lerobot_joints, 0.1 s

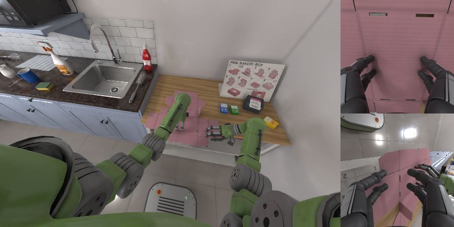R joints 23 -14 78 24 90 -130 -61, 483 -186 859, 2 71 -70, -1 70 71, 44, tips 18 -30 146, 18 30 147, -18 30 147, -18 -30 147. L joints -20 24 21 57 46 -128 -114, 566 17 817, 0 -1 -100, 100 0 0, 101, tips 18 59 147, 18 -58 146, -18 -58 147, -18 59 146. Torso joints 701. Base. Camera 105 12 1540, 60 10 -80, 17 -99 0
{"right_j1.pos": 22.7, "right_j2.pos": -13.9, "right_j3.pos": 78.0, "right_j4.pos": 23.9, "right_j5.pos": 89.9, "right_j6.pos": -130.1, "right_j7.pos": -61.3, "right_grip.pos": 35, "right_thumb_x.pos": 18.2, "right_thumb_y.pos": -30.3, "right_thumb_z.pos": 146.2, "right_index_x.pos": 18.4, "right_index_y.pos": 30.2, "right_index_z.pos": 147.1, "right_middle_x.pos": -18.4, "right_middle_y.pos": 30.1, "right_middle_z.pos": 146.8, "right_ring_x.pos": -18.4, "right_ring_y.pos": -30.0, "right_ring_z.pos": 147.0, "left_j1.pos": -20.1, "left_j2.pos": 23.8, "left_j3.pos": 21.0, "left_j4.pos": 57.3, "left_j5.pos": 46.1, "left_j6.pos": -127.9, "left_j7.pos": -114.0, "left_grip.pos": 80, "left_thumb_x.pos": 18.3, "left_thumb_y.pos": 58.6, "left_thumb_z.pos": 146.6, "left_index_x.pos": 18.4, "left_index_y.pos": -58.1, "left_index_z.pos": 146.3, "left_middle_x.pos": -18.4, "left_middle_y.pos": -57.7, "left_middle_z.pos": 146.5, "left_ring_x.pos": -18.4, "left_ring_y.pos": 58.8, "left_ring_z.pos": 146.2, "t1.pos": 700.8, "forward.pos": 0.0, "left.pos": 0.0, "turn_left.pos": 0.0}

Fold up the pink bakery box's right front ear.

{"right_j1.pos": 24.6, "right_j2.pos": -14.8, "right_j3.pos": 73.4, "right_j4.pos": 24.8, "right_j5.pos": 88.2, "right_j6.pos": -128.7, "right_j7.pos": -66.4, "right_grip.pos": 35, "right_thumb_x.pos": 18.4, "right_thumb_y.pos": -29.6, "right_thumb_z.pos": 146.9, "right_index_x.pos": 18.4, "right_index_y.pos": 30.0, "right_index_z.pos": 147.1, "right_middle_x.pos": -18.4, "right_middle_y.pos": 30.0, "right_middle_z.pos": 146.9, "right_ring_x.pos": -18.4, "right_ring_y.pos": -29.9, "right_ring_z.pos": 147.1, "left_j1.pos": -20.2, "left_j2.pos": 23.7, "left_j3.pos": 20.2, "left_j4.pos": 57.4, "left_j5.pos": 45.1, "left_j6.pos": -126.5, "left_j7.pos": -114.7, "left_grip.pos": 67, "left_thumb_x.pos": 18.3, "left_thumb_y.pos": 57.7, "left_thumb_z.pos": 145.8, "left_index_x.pos": 18.4, "left_index_y.pos": -52.7, "left_index_z.pos": 147.6, "left_middle_x.pos": -18.4, "left_middle_y.pos": -58.7, "left_middle_z.pos": 146.5, "left_ring_x.pos": -18.4, "left_ring_y.pos": 53.9, "left_ring_z.pos": 147.1, "t1.pos": 700.4, "forward.pos": -0.1, "left.pos": 0.0, "turn_left.pos": 0.0}
